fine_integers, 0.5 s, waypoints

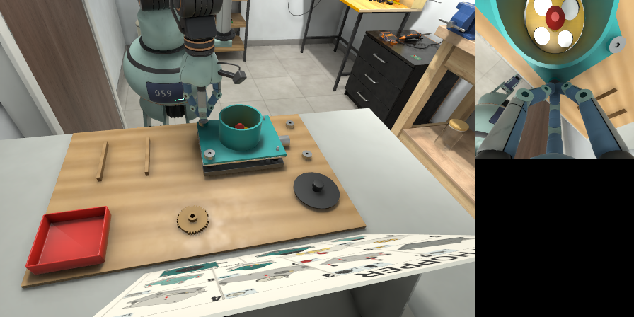R 384 109 91, 1 0 -100, 45 -89 0, 0, tips 0 -6 147, 6 4 147, -7 4 147. Base. Camera 915 94 470, -69 14 -71, 15 99 5
38359,10886,9113,-30543,-7345,-177,0,0,-641,14720,562,382,14732,-659,395,14679,0,0,0

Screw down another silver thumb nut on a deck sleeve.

38375,10909,8688,-21318,-23129,-120,0,0,-259,14436,-38,-18,14432,-159,95,14479,-36,-23,1
